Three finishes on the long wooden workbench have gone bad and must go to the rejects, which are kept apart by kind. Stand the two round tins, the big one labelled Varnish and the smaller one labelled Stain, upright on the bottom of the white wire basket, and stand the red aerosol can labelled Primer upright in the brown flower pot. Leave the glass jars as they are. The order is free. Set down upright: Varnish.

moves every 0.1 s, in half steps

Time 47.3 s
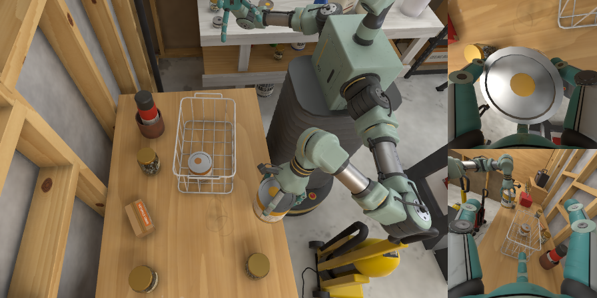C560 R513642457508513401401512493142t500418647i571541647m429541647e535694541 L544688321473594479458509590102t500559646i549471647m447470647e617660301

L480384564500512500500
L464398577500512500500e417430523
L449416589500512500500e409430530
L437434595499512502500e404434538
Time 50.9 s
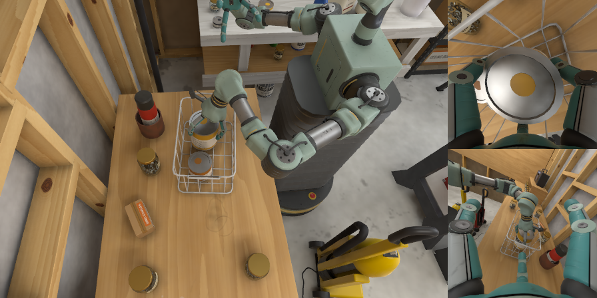C560 R513642457508512401401512493142t500418647i571541647m429541647e535694541 L489709394466594492491505599102t500559646i550471647m447471647e547665340

L504526501t499463494i460528488m546527487
L504518501e498512503
L506512502e498504503
Le499500502
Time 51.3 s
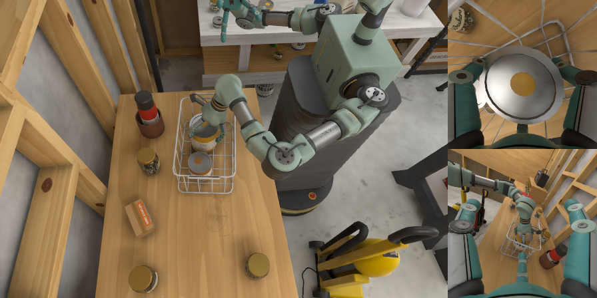C560 R513642457508512401401512493142t500418647i571541647m429541647e535694541 L489714395466594492491505599102t500559647i551473647m448470647e547668340

hold
L504500498t499463494i458525488m544528487
hold
hold
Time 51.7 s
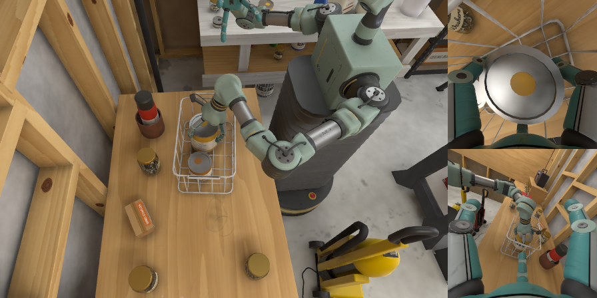C560 R513642457508512401401512493142t500418647i571541647m429541647e535694541 L489715395466594492491506599102t500559647i551473646m448470647e547667340

L506492499500500500500
hold
L503492499i458524489m544529487
hold
L504490501500500500500
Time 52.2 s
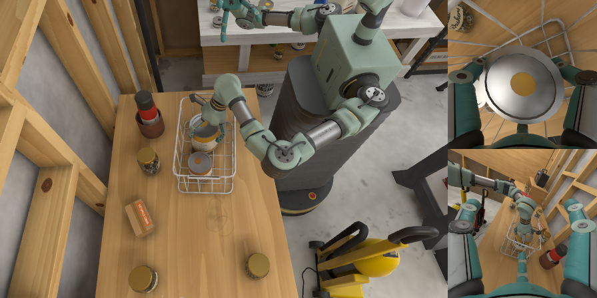C560 R513642457508512401401512493142t500418647i571541647m429541647e535694541 L489714394467594491491506599102t500559647i550472647m448471647e547667341

hold
hold
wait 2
L504490501500500500500
hold
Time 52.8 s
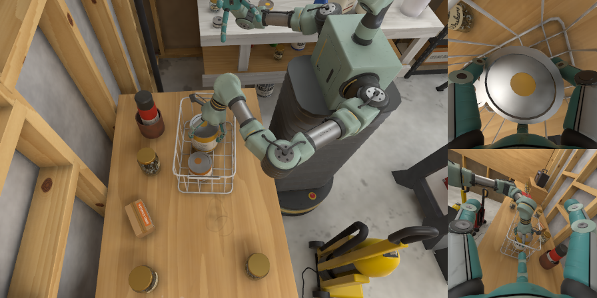C560 R513642457508512401401512493142t500418647i571541647m429541647e535694541 L489714394468594491491507599102t500559647i550472647m448471647e547667341

hold
hold
L503496499t499477499i475516497m528519497
Lt500496500i496503500m505503500
Lt500501500i501499500m499499500
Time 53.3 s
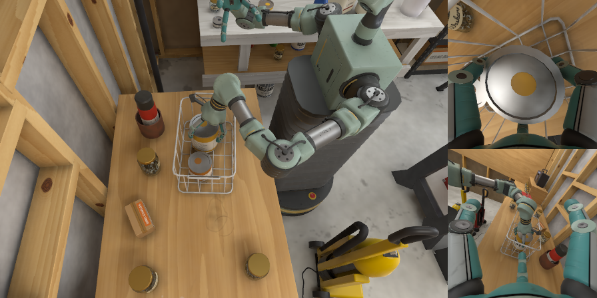C560 R513642457508512401401512493142t500418647i571541647m429541647e535694541 L489715394468594490491507599104t500561647i551472647m446471647e547666341

L504496501t500502500i502498500m498498500
Lt500503500i503498500m498498500
Lt500506500i505497500m496497500
Lt500512500i511493500m490494500
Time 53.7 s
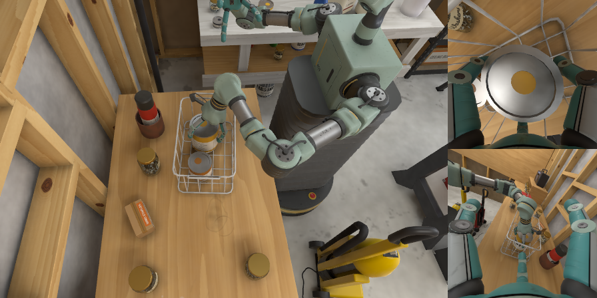C560 R513642457508512401401512493142t500418647i571541647m429541647e535694541 L489714395468594491491507599111t500564647i554470647m444468647e547666341

Lt500509500i509494500m493495500
Lt500505500m497497500
hold
Lt500499500
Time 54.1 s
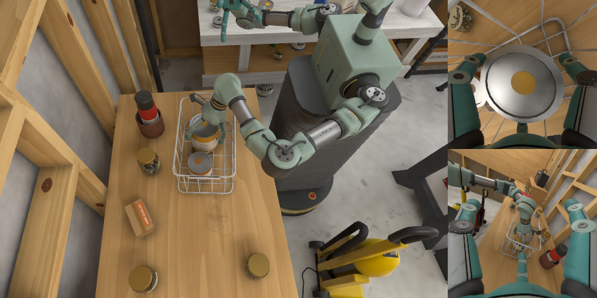C560 R513642457508512401401512493142t500418647i571541647m429541647e535694541 L489714395468594491491507599129t500573647i563464647m438464647e547667341

hold
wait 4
L503492499501500503500
L501476498503500507500
L501452498502500508500
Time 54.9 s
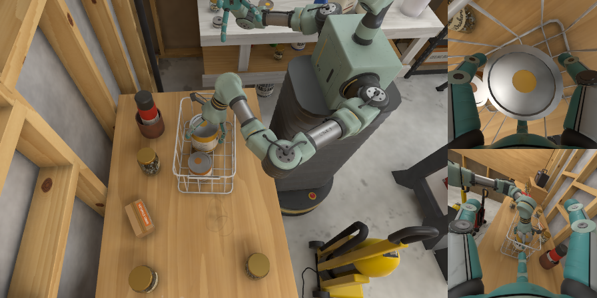C560 R513642457508512401401512493142t500418647i571541647m429541647e535694541 L489713395466594491491506599128t500572647i563464647m438464647e547666341

L501424498499500509500
L503402499496500509500
L504390501494500508500
L504386501494500508500
